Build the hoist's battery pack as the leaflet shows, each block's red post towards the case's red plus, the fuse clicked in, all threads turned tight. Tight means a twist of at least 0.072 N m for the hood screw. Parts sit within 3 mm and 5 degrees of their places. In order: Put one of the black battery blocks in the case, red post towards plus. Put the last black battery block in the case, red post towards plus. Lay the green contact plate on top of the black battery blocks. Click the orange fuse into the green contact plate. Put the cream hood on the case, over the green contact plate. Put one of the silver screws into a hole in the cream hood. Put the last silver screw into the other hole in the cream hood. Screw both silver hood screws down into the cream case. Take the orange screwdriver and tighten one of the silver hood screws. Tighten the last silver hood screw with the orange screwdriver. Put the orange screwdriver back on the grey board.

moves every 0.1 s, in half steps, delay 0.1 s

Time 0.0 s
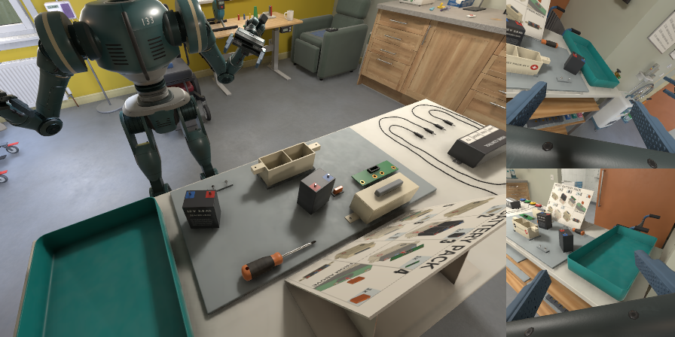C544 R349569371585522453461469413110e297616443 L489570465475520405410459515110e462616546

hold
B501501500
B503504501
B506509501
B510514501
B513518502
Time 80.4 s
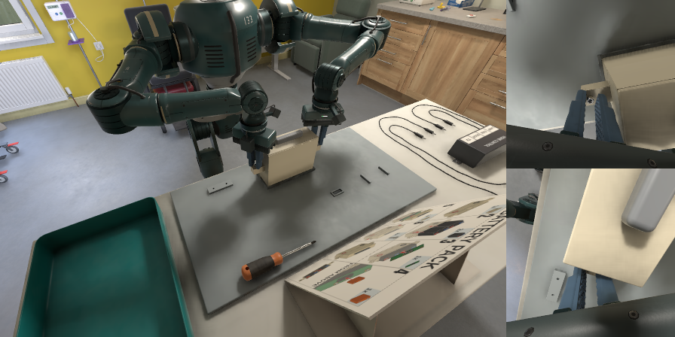C544 R499619377500600501591500459014e425561364 L549617401500600499401499486014e596555459

R500500500500392500500 L500500500500390500500
R500500500500392500500 L500500500500392500500
R500500500500390500500 L500500500500392500500
R500500500500390500500 L500500500501392498500e499498497
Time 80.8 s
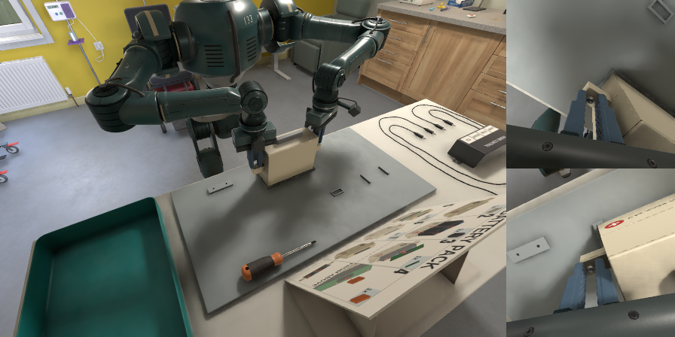C544 R499619377500600501592499539014e425560364 L549617401499600499444499417014e596556459

R500500500498392499500 L500500500501390498500
R500500500498392499500 L500498500498390499500
R500500500499398502500 L499500502498400499500
R499500502499436502500 L499500502500438500500
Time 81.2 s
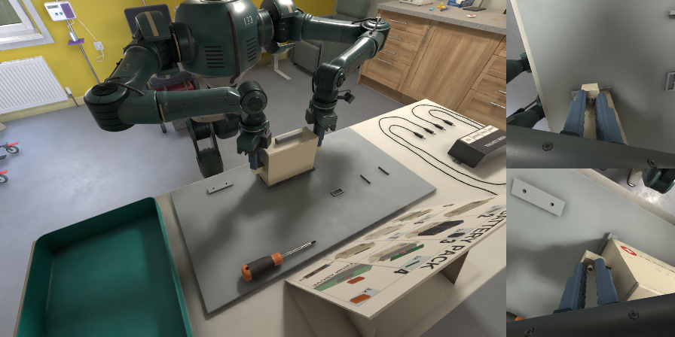C544 R499619377501600501533499594014e424559364 L549617401500600499523499403014e596556459

hold
L501500498500496500500
hold
hold
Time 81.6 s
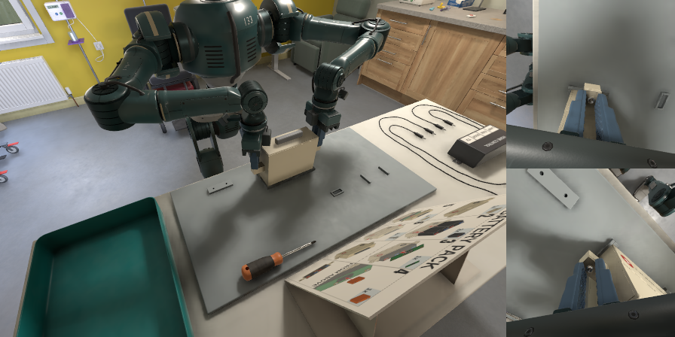C544 R499619377500600501515499599014e425559364 L550617401500600500541500409014e596556459

R500500500500500500486 L500500500500502500486
hold
hold
hold
R502500501500508500500 L499500502500506500500
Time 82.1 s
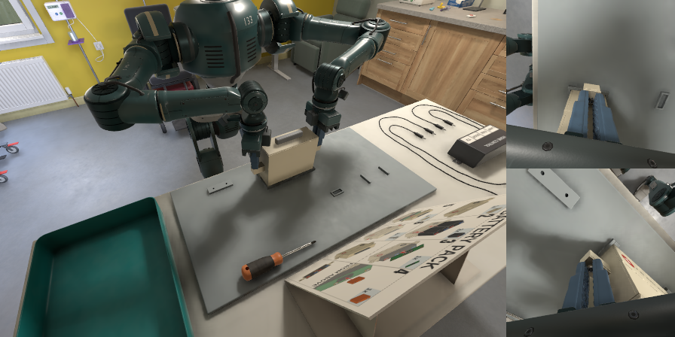C544 R499619377500600501515499599008e425559364 L550617401500600500540500409008e596556459

R502500501501546498500 L500500500500546500500e502490501
R502500501501588498500e500498500 L500500500502588501500
R502500501503606499500 L500500500502606501500
R502500501503608499500 L500500500500608500500
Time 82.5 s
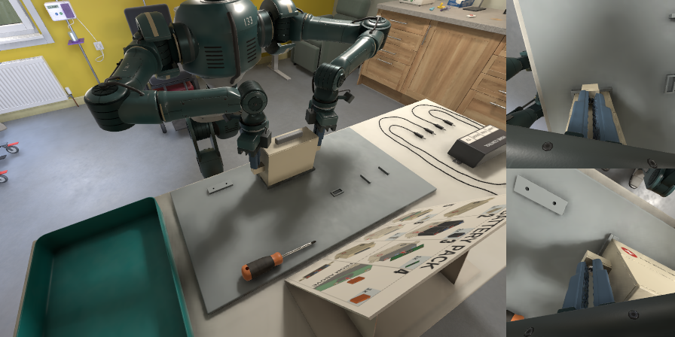C544 R499619377500600501548499588008e425559364 L550617401500600500507500400008e596555459

R502500501501608498500 L500500500500608500500
R500500500501608498500 L500500500502608501500
R500500500501610498500 L500500500502610501500
R500500500500610500500 L500500500502610501500
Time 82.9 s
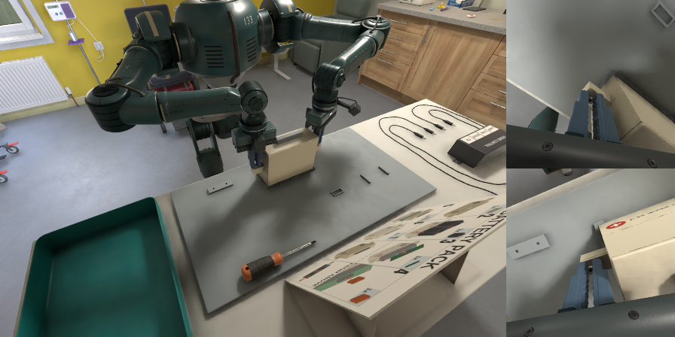C544 R499619377500600501597499524008e425560364 L550617401500600499431500427008e596555459

R500500500502608501500 L500500500500608500500
R500500500501608498500 L500500500500608500500
R500500500501610498500e497502501 L500500500502610501500e503492499
R500500500500610500500 L500500500502610501500
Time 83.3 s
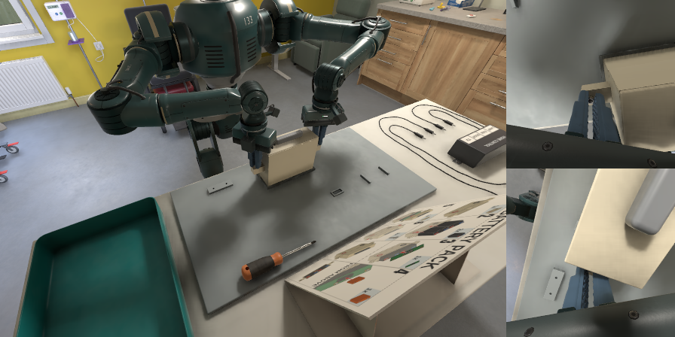C544 R499619377500600501583500444008e424562364 L550617401500600499400500502008e596555459

R500500500500610500500 L500500500500608500500
R500500500503608499500 L500498500500608500500
R500498500503608499500 L500498500502610501500
R500498500500610500500 L500498500502610501500
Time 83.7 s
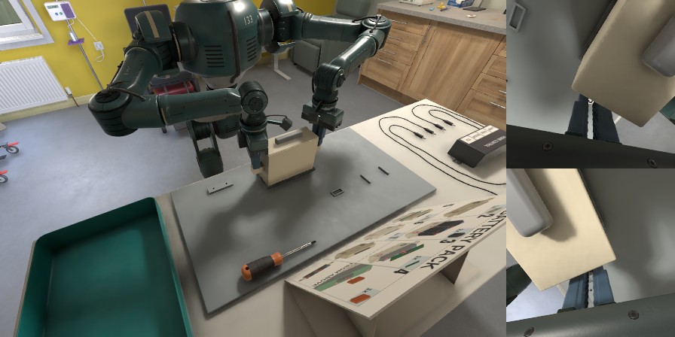C544 R499619377501600501514501401008e424563364 L550617401500600499435501576008e596554459

R500498500500610500500e500500500 L500498500502608501500e501494498
R500498500500608500500 L500498500502608501500
R499498502500608500500 L500498500502608501500
R499498502501608498500 L500498500500608500500
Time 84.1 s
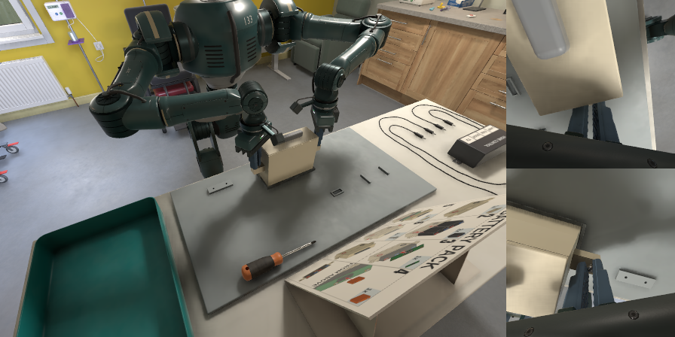C544 R499619377500600501436501423008e425564364 L549617401500600500512500599008e596554459

R500498500503610499500 L500498500500610500500
R500498500503610499500 L500498500502610501500e501494498
R500498500500608500500 L500498500502608501500
R502498501500608500500e504502500 L500498500500608500500
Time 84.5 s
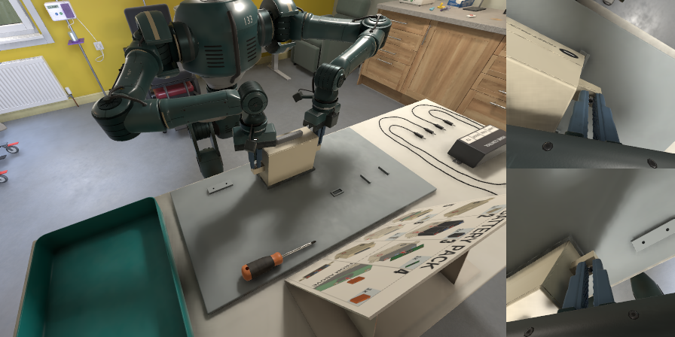C544 R499619377500600501400500497008e424566365 L549617401500600500582500557008e596554459

R502498501501610498500 L500498500500610500500
R502498501501602498500 L500498500500602500500
R502498501501562498500 L500498500500562500500
R502498501500520500500 L500498500500522500500
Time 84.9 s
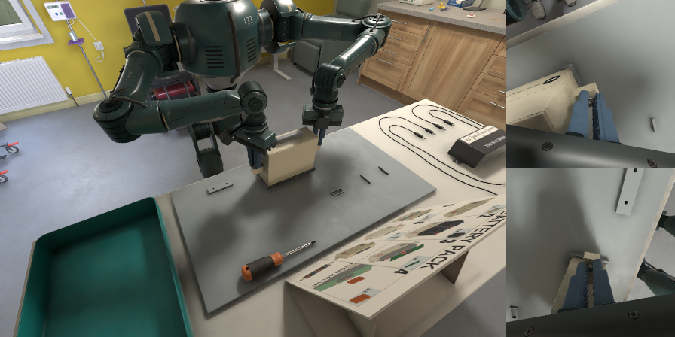C544 R499619377500600501429500570008e424568365 L549617401500600499598500480008e596554459

hold
hold
R502498501501500498500
hold
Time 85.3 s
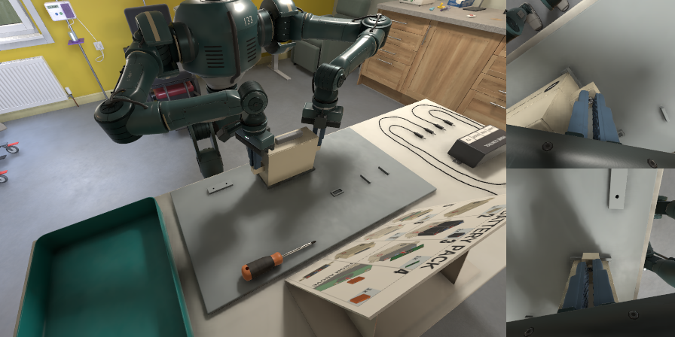C544 R499619377500600501436499576008e425568365 L550617401500600499596500471008e596554459

hold
L500496500
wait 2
R502498501500500500510 L500496500500500500510
R502498501500500500506 L500496500500500500506
R500500500
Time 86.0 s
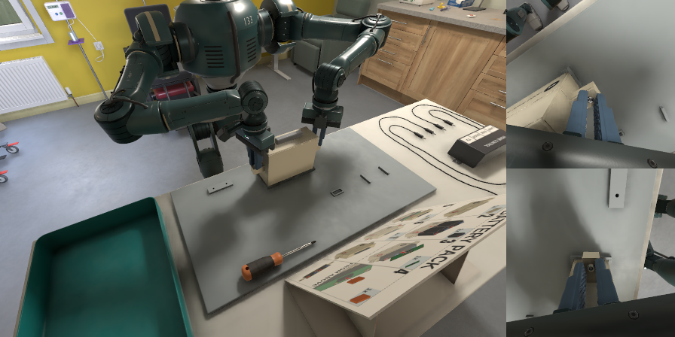C544 R499618377500600501436499577017e425568365 L550617400500600499596500471015e596554459

hold
R500502500500474500500 L500502500500474500500
R500500500500430500500 L500502500500430500500e500496500
R500500500500400500500 L500500500500402500500
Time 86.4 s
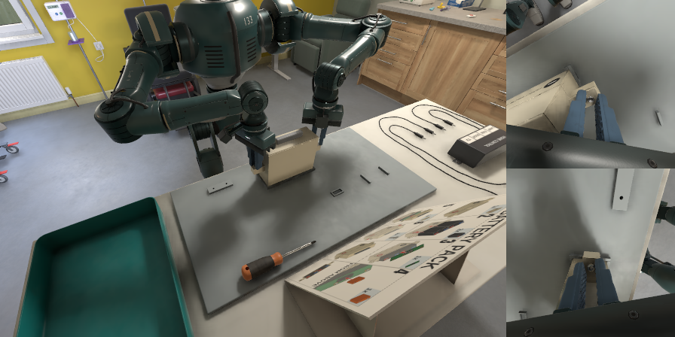C544 R499619377500600501425500566014e425568365 L550617401500600499599500486014e596554459

R498500499500392500500 L500500500500394500500
R498500499498392499500 L500500500500390500500
R500500500498392499500 L500500500500390500500e502500501
R500500500499390502500 L500500500498392499500
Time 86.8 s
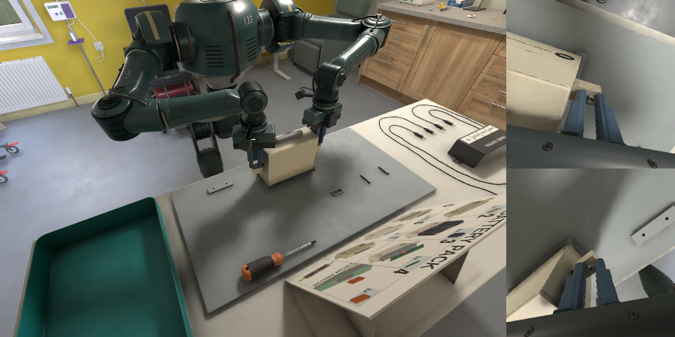C544 R499619377501600501401501490014e424566365 L549617400500600500578500563014e596554459

R500500500499390502500 L500500500498392499500
R500500500500392500500 L500500500500390500500e502498501
R500500500498392499500 L500500500500390500500
R500500500498392499500 L500500500500392500500
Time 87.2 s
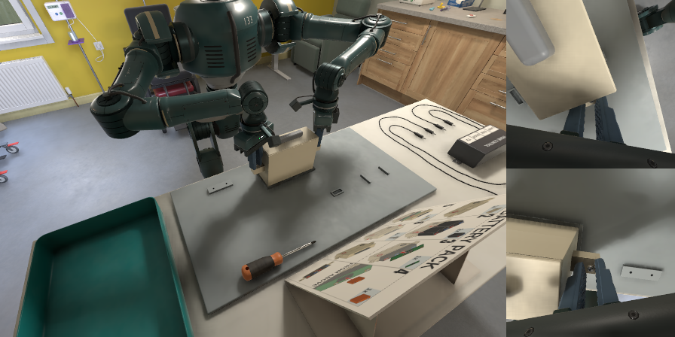C544 R499619377500600501441501419014e425564364 L550617400500600500506500600014e596554459

R500500500500390500500 L500500500500392500500
R500500500500390500500 L500500500498390499500
R500500500500392500500 L500500500498390499500e500498500
R500498500500392500500 L500500500500392500500
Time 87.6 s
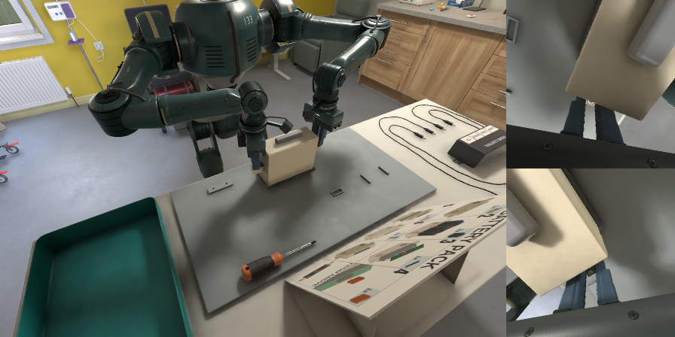C544 R499619377501600501520501402014e424563364 L550617401500600499430500571014e596555459

R500498500498390499500 L500498500500392500500
R500500500497390501500 L500500500500392500500
R500502500499392502500 L500500500498390499500e500496500
R500500500500392500500 L500500500499390497500
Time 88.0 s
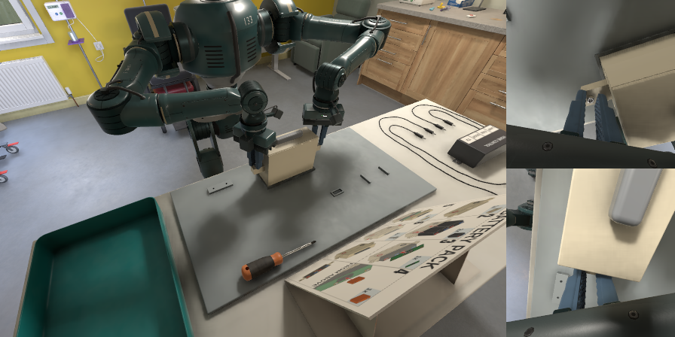C544 R499619377500600501586500449014e424561364 L550617400499600500400499496014e596555459

R500500500500392500500 L500500500500392500500
R500500500500390500500 L500500500500392500500
R500500500500390500500 L500500500500390500500
R498500499498392499500 L500500500500390500500e500500500
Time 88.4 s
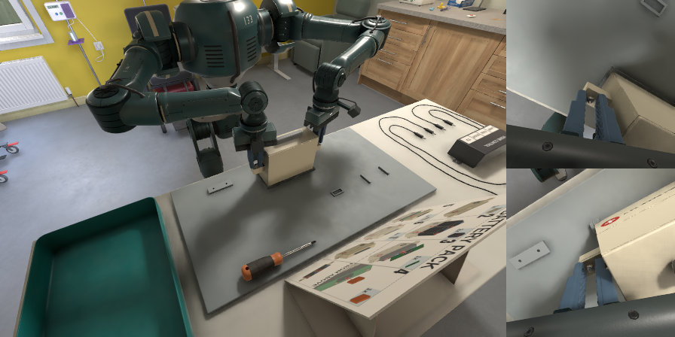C544 R499619377501600501595499530014e425560364 L550617400500600499436499423014e596555459

R500500500498392499500 L500500500500392500500
R500500500499392502500 L500500500500392500500
R500500500499390502500 L500502500500392500500e502496501
R500500500500416500500e503490499 L500500500498416499500
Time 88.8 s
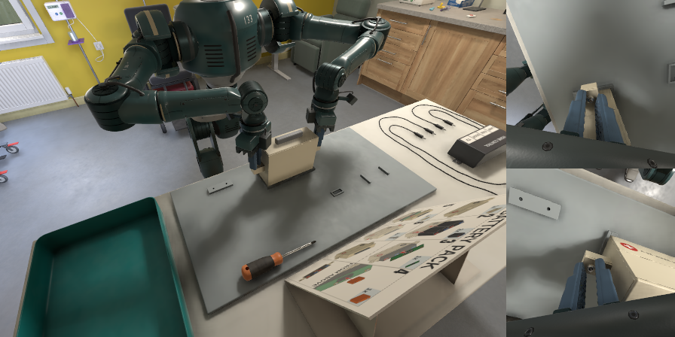C544 R499619377500600501542499591014e425559364 L550617400499600500514500401014e596556459

R500498500500460500500 L499498502501460498500
R500498500
L500502500500500500500
hold
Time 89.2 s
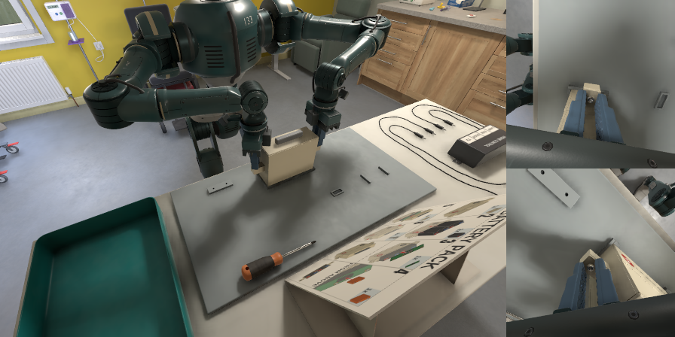C544 R499618377500600501515499599014e425558364 L550617401500600500541500409014e596554459

hold
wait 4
R500500500500500500486 L500502500500500500486
hold
L500500500
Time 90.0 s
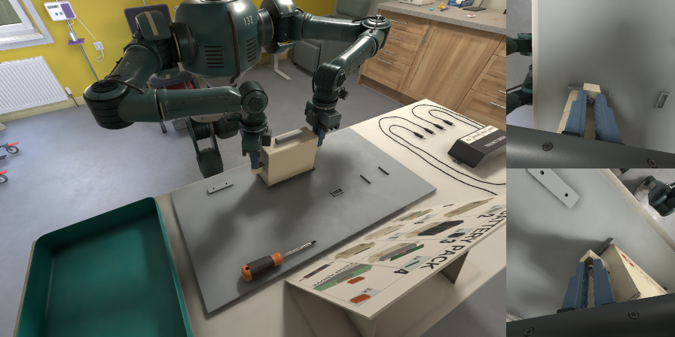C544 R499619377500600501515499599009e425558364 L550617401500600500541500409009e596555459

hold
R500500500500524500500 L500500500500524500500
R500500500500570500500 L500500500500568500500
R500500500500600500500 L500500500500600500500
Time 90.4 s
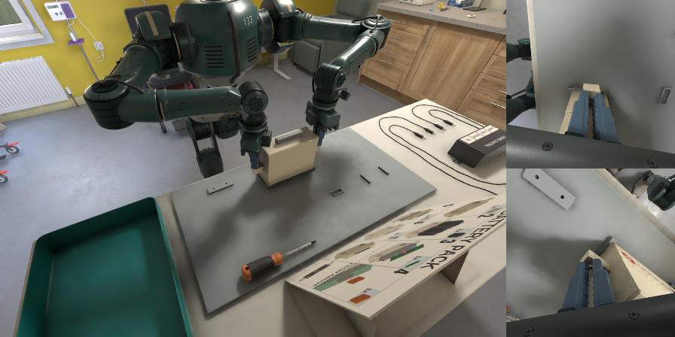C544 R499619377500600501530499595008e425558364 L550617401500600499527499404007e596555459

R500500500500606500500 L500500500502608501500
R500500500501608498500 L500500500502608501500
R500500500501610498500 L500500500500608500500
R500500500501610498500 L500500500500610500500
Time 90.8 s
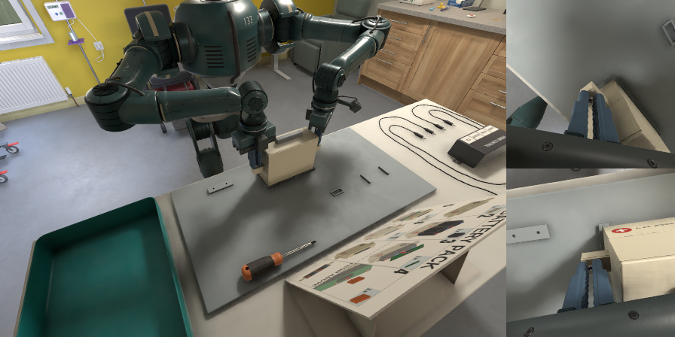C544 R499619377501600501590499543008e425559364 L550617401500600500448499415007e596555459

R500500500503608499500 L500500500502610501500
R500500500503608499500 L500500500500608500500
R500500500500610500500 L500500500500608500500e502490501
R500500500500610500500e500500500 L500500500502610501500
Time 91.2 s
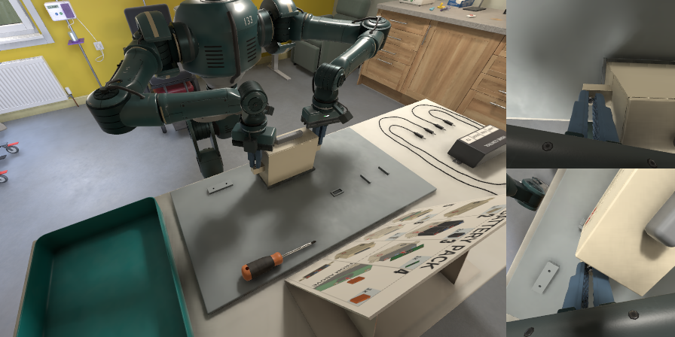C544 R499619377501600501592500462008e424561364 L550617401500600499402500482007e596555459

R500500500500608500500 L500498500502610501500
R500500500500608500500 L500498500500608500500
R500500500501608498500 L500498500500608500500
R500500500501610498500 L500498500500610500500
